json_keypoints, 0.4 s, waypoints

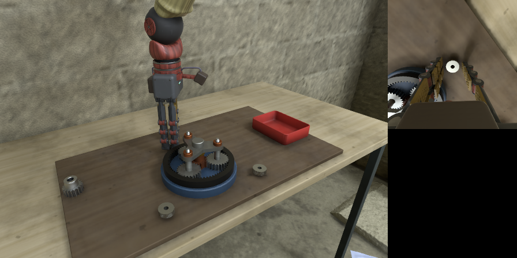R 680 -176 40, 0 0 -100, 31 -95 0, 42. Base. Camera 349 308 367, 43 -78 -46, -88 -47 -3
{"arm": {"points": [679.7, -175.8, 160.4, 670.7, -146.1, 40.3, 689.7, -205.4, 40.4]}, "base": [0.0, 0.0, 0.000]}

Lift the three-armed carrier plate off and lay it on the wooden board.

{"arm": {"points": [676.6, -172.7, 194.7, 668.4, -143.5, 74.5, 685.9, -203.3, 74.9]}}
